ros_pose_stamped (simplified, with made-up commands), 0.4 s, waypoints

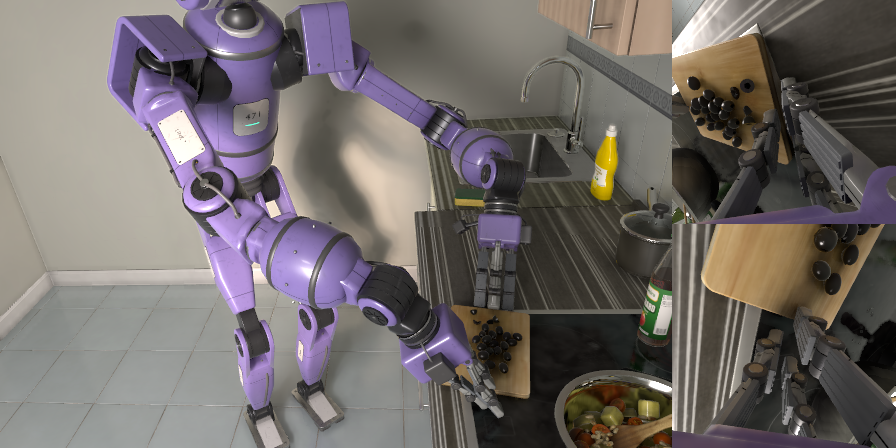R 804 54 22, 31 50 -81, 43 69 58, 10. L 632 244 21, 40 -42 -82, -56 59 -58, 10. Camera 1236 -402 670, -78 40 -48, 49 87 -8
right_pose: {position: {x: 0.8035, y: 0.0542, z: 0.0218}, orientation: {x: 0.261, y: 0.915, z: 0.296, w: 0.083}}
right_gripper: {position: 0.0099}
left_pose: {position: {x: 0.6324, y: 0.2438, z: 0.0209}, orientation: {x: -0.352, y: 0.886, z: -0.280, w: 0.114}}
left_gripper: {position: 0.0102}

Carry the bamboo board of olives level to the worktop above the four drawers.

right_pose: {position: {x: 0.8041, y: 0.0560, z: 0.0227}, orientation: {x: 0.257, y: 0.917, z: 0.295, w: 0.081}}
right_gripper: {position: 0.0107}
left_pose: {position: {x: 0.6333, y: 0.2425, z: 0.0218}, orientation: {x: -0.348, y: 0.886, z: -0.286, w: 0.110}}
left_gripper: {position: 0.0109}
